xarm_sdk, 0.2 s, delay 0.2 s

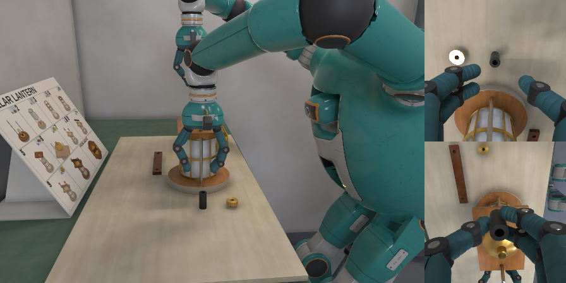R 495 -106 274, 0 -1 -100, -100 -1 0, 6, tips 0 -12 145, 12 13 147, -12 10 146. L 489 149 121, -1 0 -100, 100 0 -1, 43, tips 0 35 146, 12 -24 147, -12 -25 147. Base. Camera 549 830 403, -11 -94 -31, -99 11 1
right.set_servo_cartesian([495.4, -106.2, 274.4, 179.8, -0.4, -89.3])
right.set_gripper_position(42)
right.move_thumb(0.0, -12.1, 145.0)
right.move_index(11.5, 12.5, 146.8)
right.move_middle(-11.5, 9.9, 146.1)
left.set_servo_cartesian([488.6, 148.7, 121.4, -179.7, 0.2, 89.9])
left.set_gripper_position(287)
left.move_thumb(0.0, 35.1, 145.8)
left.move_index(11.5, -23.9, 146.8)
left.move_middle(-11.5, -25.2, 146.9)
base.move(0.0, 0.0, 0.0)

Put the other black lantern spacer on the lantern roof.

right.set_servo_cartesian([489.0, -70.6, 293.6, 179.8, -0.5, -89.4])
right.set_gripper_position(0)
right.move_thumb(0.0, 3.1, 138.1)
right.move_index(11.5, -2.0, 140.3)
right.move_middle(-11.5, -0.4, 141.8)
left.set_servo_cartesian([488.7, 148.3, 79.3, -179.9, 0.2, 90.0])
left.set_gripper_position(161)
left.move_thumb(0.0, 23.6, 144.3)
left.move_index(11.5, -18.3, 145.3)
left.move_middle(-11.5, -19.0, 145.4)
